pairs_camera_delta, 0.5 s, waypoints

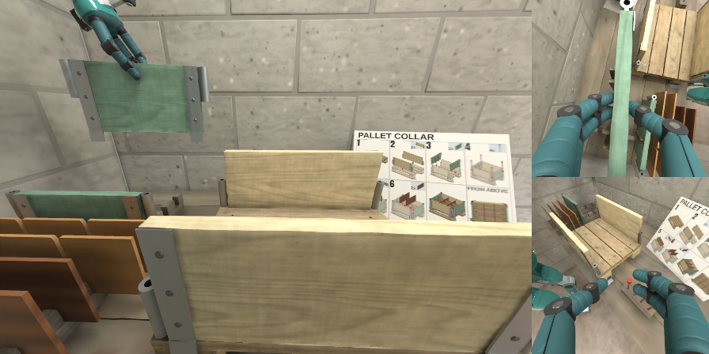R 446 -50 80, -57 42 71, 67 -26 70, 34, tips 0 -26 146, 12 25 147, -12 25 147. L -285 -231 399, 42 82 39, 13 37 -92, 13, tips 0 16 145, 12 -14 147, -12 -14 146. Base. Head 31 21. Camera 1073, 0 -94 -35

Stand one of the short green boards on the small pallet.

R: position x=+0 y=+0 z=-1 rotation rx=+0.1 ry=+0.0 rz=+0.1 grip=-1 thumb thumb_x=+0 thumb_y=+0 thumb_z=+0 index index_x=+0 index_y=+0 index_z=+0 middle middle_x=+0 middle_y=+0 middle_z=+0 | L: position x=+189 y=+9 z=-46 rotation rx=+0.8 ry=-22.9 rz=-8.9 grip=-13 thumb thumb_x=+0 thumb_y=-32 thumb_z=-19 index index_x=+0 index_y=+27 index_z=-14 middle middle_x=+0 middle_y=+26 middle_z=-13
